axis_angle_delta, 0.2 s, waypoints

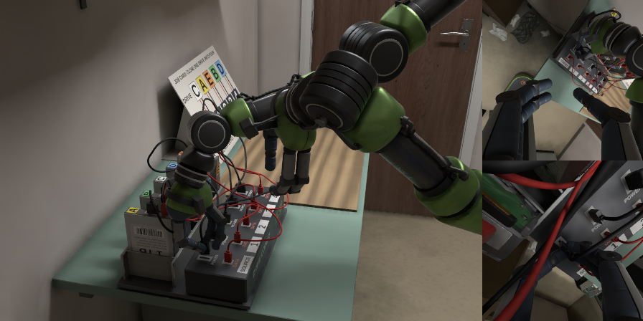R 631 146 101, -13 -11 -98, -61 -77 17, 2, tips 0 -1 142, 12 13 143, -12 24 146. L 470 221 314, 27 -27 -92, 52 -77 38, 32, tips 0 25 145, 12 -24 147, -12 -24 146. Base. Camera 329 954 690, 24 -87 -43, -97 -25 -2

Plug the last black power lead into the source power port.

right position: -0.1 0.0 0.3; gripper: 0.0; thumb: 0.0 2.1 -1.4; index: 0.0 -3.0 -1.8; middle: 0.0 -0.1 0.0
left position: 0.0 0.0 0.0; gripper: 3.2; thumb: 0.0 0.0 0.0; index: 0.0 0.0 0.0; middle: 0.0 0.0 0.0
base: 0.0 0.0 0.0
